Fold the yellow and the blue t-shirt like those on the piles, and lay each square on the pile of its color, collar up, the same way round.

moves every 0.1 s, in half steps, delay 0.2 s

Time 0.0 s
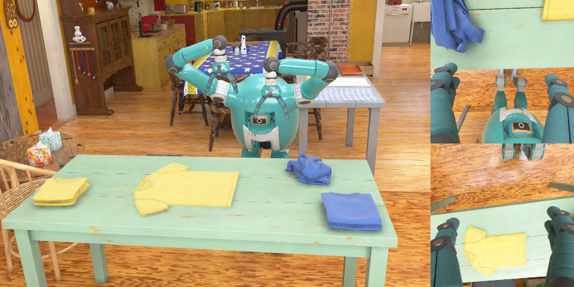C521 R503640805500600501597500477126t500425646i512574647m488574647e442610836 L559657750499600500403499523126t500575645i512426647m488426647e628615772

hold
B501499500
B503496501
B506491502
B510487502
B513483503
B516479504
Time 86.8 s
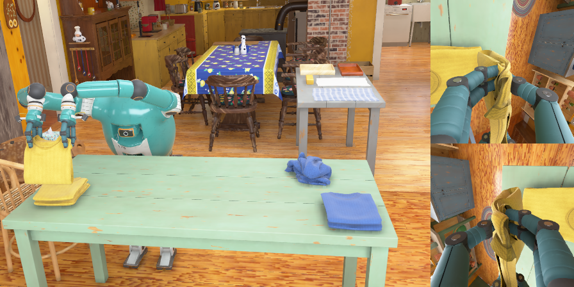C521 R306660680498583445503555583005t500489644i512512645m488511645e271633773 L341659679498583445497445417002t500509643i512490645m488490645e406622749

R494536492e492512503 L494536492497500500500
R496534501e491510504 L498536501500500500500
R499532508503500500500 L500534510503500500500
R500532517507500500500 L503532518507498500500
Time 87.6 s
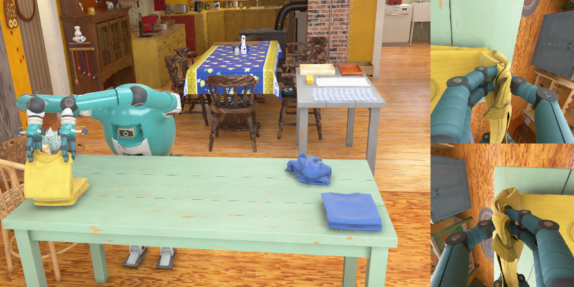C521 R305675680498585447503553585005t500489643i512512645m488511645e268638774 L340674679499584446498446416002t500509643i512490645m488490645e406628746

R500530524510500500500 L503530525512500499500
R500532524512500499500 L503532525510500500500
R502532523512500499500 L502532523510500500500
R502530523510500500500 L502530523510500500500
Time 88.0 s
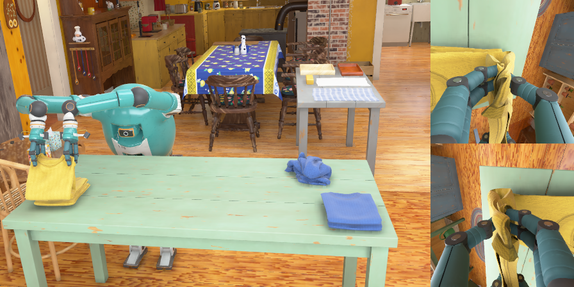C521 R305682686499588453502547588005t500489643i512512645m488511645e266640775 L340681685499588453497453412002t500509643i512490645m488490645e408629745

R499530523510500500500 L503528525510500500500
R500530524510500500500 L503530525512500499500
R502528523512500499500 L502530523512498499500
R502528523512500499500 L502530523512498499500
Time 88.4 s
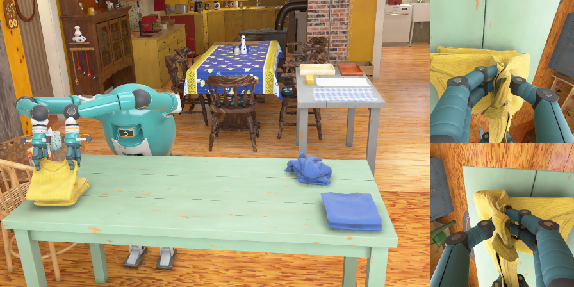C521 R305689691499592460502540592005t500489643i512512645m488511645e264642776 L340688691498592460497460408002t500509643i512490645m488490645e410631743

R502530523512500499500 L502528523512500499500
R500530524512500499500 L503530525512500499500
R502528523513500501500e500500500 L503528525513500501500i500515493
R502526523513500501500 L502526523513500501500
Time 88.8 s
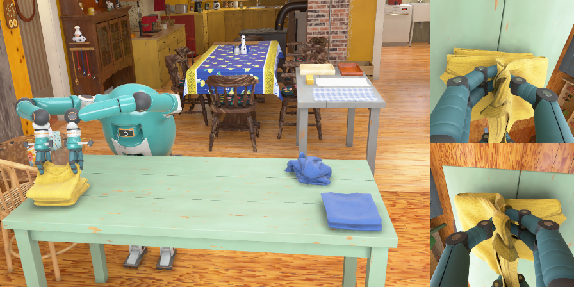C521 R306695697499595469503532595005t500490643i512512645m488511645e263644776 L340694696499595468497468405002t500509643i512489646m488490645e410634742

R502522520512500499500 L502524520512500499500
R501522519512500499500 L501522519512500499500
R502518516510500500500t500518491 L502516516512500499500
R502514513509500499500 L502514513509500499500
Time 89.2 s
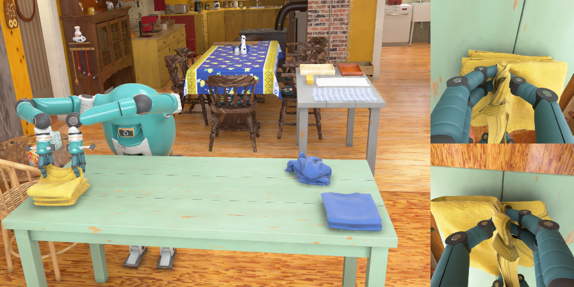C521 R306701702499597477503523597005t500490643i512512645m488511645e263644776 L341701702499597477497477403002t500509643i512489646m488490645e411637741

R500512510507500500500 L501512512507500500500
R499508508506500501500m500485493 L501510509506500501500
R500506507504500499500 L502506506504500499500
hold
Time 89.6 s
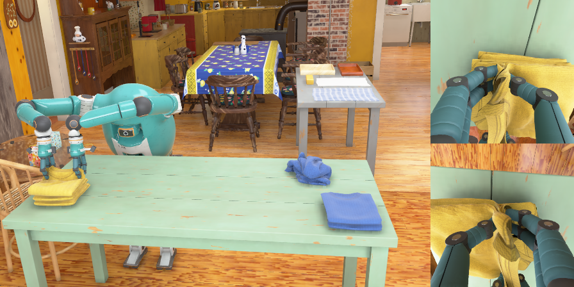C521 R306705706499599484503516599005t500490643i512512645m488511646e264646776 L341704705499599484497484401002t500508643i512489646m488490645e411639740

hold
hold
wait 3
R500500503t500516492i500486494m500487494 L501502502503500500500t500485493i500513494m500513494
R501500504503500500500t500505498i500495498m500495498 L501502504t500495498i500505498m500505498
